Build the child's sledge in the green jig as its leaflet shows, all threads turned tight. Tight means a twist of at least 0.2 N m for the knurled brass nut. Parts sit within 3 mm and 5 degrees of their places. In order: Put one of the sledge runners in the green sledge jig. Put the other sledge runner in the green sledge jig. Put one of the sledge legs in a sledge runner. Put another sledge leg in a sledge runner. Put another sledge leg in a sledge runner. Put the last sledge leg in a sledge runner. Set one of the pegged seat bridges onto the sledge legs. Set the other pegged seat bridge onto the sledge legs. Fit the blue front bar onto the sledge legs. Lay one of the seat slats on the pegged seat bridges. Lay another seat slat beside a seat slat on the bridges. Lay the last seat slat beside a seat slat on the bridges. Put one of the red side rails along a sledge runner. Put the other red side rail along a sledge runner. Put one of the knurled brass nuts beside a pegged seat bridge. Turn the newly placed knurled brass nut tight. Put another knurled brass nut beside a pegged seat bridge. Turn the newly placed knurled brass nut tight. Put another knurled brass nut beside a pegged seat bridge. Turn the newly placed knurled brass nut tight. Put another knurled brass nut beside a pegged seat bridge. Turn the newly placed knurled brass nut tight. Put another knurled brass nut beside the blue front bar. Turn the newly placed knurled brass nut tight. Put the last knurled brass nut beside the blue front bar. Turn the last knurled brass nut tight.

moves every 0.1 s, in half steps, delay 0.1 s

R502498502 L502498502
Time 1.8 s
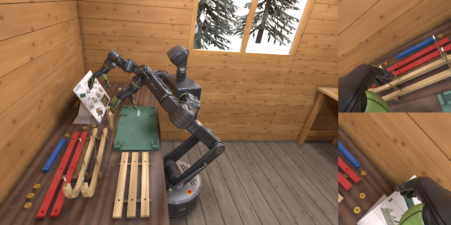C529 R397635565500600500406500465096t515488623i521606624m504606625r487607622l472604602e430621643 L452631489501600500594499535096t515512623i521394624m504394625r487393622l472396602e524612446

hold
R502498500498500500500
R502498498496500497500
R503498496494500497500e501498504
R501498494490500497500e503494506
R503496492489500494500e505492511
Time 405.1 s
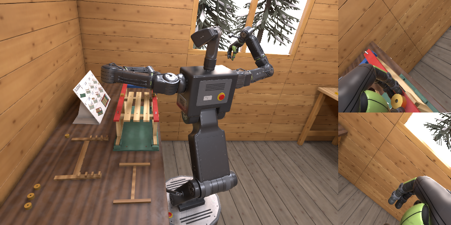C529 R624588640500600500480500598034t515522625i524571626m506572626r490540566l478539560e674598596 L486654591500600500484500401021t515470625i524436626m506434626r490460566l478461559e429593512

Lt502490497i499503499
Lt501490497i499505499m500506498r500500497
L499498498500510500500r500500497l501499498
L499498498500538500500l501499498
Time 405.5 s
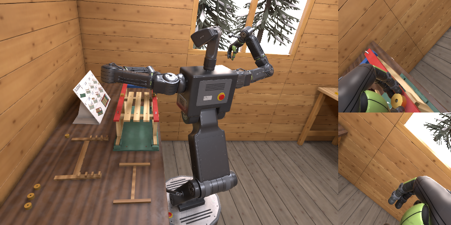C529 R624588640500600500480500598034t515522625i524571626m506572626r490540566l478539560e674597596 L486654591500600500483500401019t515469624i524436625m506434625r490460562l479461556e429593512

L498498496500562500500r500500497l500499498
L497498499500570500500
L499498498500570500500t500489497r500499497l500500498
L499498498500572500500t500487496i499506498m500506498l500499498
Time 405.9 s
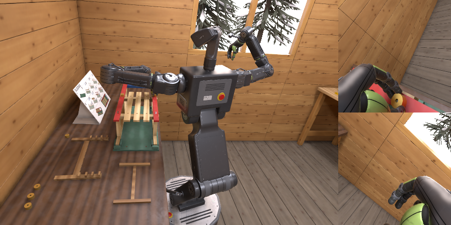C529 R624588640500600500480500598034t515522625i524571626m506572626r490540566l478539560e674597596 L485654591500600500443499418019t517469624i524435626m506435625r490460559l479460554e429593510

L499498498500572500500r500499498e500510530
L499498498500584500500t499487496l500499498e502530549
Re500500500 L499498498501600502500r500499499
L499498498500612500500
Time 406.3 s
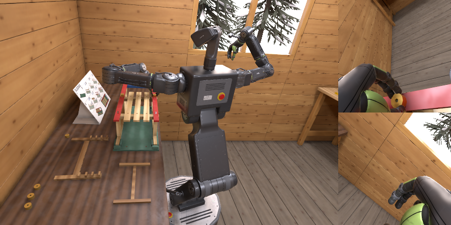C529 R624588640500600500480500598034t515522625i524571626m506572626r490540566l478539560e674597596 L485654591500600500407500462019t517469624i524435625m506435625r490459557l478459551e429596517

L499498498500618500500
L501498497499620503500r499499499e532502605
L501498497499618503500
L501498497499618503500e546486596
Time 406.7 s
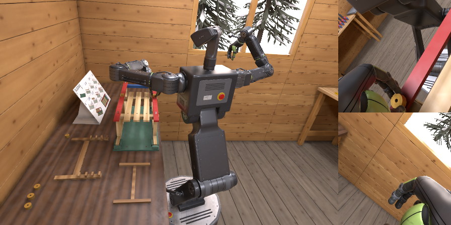C529 R624588640500600500480500598034t515522625i524571626m506572626r490540566l478539560e674597596 L485654592500600500411500546019t516469624i524436625m506435625r490458556l478458551e434599536

L501498497501618502500
L501498497501620502500e547474574
Re500498500 L501498497499620503500r500499500e552440565
L501496497500618504500t499494498i500503499m500503499e552426554
